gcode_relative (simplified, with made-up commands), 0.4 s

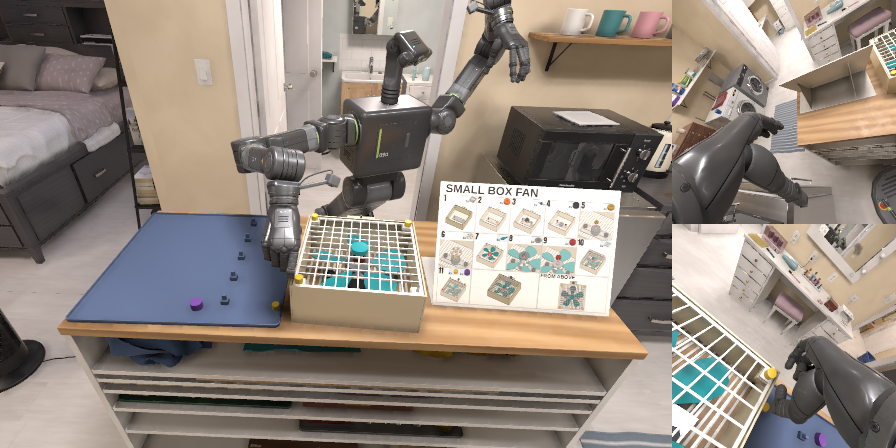R 559 -524 139, 0 0 -100, 93 -36 0, 14, tips 17 26 107, 17 68 108, 7 43 70, -10 42 60, -22 40 55. L 262 239 442, 0 0 -100, -100 0 0, 96, tips 15 12 123, 21 -106 124, 4 -106 125, -13 -107 122, -28 -104 102. Base. Camera 1130 -682 640, -76 34 -55, 39 92 3

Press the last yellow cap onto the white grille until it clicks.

T1 G91 G1 X-27.9 Y-28.1 Z-53.8 A-0.3 B0.1 C6.2 S14.9
T1 M100 (middle) 0.0 -0.4 1.5
T1 M100 (ring) 0.0 -1.4 3.4
T1 M100 (little) 1.4 -1.5 3.5
T2 G91 G1 X-0.3 Y-0.4 Z0.1
